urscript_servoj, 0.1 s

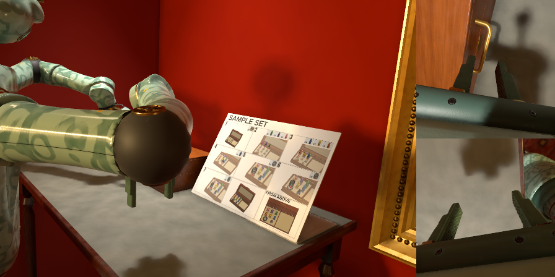R joints 106 65 -83 135 -123 119 -65, 384 -255 938, 0 0 -100, -100 -9 0, 79. L joints 131 58 -119 120 -122 83 -45, 520 272 927, 33 2 -94, -94 -9 -33, 33. Torso joints 225. Base. Camera 86 -869 1200, 57 80 -19, 82 -57 5
servoj([1.8436, 1.1386, -1.4428, 2.3538, -2.1391, 2.0687, -1.1380]) # right
rq_move(72) # right
servoj([2.2850, 1.0085, -2.0793, 2.1004, -2.1305, 1.4453, -0.7901]) # left
rq_move(179) # left
set_torso([0.225])
set_base([0.000, 0.000, 0.0000])

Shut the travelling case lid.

servoj([1.8440, 1.1374, -1.4427, 2.3543, -2.1395, 2.0694, -1.1367]) # right
servoj([2.3833, 1.1017, -2.0828, 2.1617, -2.0630, 1.5543, -0.9078]) # left
rq_move(124) # left
set_base([0.000, 0.000, 0.0001])
